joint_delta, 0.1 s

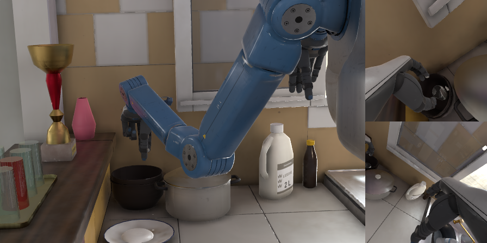R joints 89 18 -90 121 53 -98 100, 596 89 440, 0 0 -100, 100 0 0, 136, tips 21 -15 175, 30 148 177, 6 149 178, -18 150 173, -40 147 146. L joints 29 18 24 79 21 -77 -27, 815 594 208, 4 1 -100, -100 0 -4, 72, tips 22 -20 177, 33 -113 178, 9 -113 178, -14 -57 94, -31 -56 84. Torso joints 615. Camera -966 526 670, 98 -4 -20, -5 -100 -3

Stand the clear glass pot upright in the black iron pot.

R500500500500499500500500 L479497504565504448519501t500500500i500500500m500500500r500500500l501500499
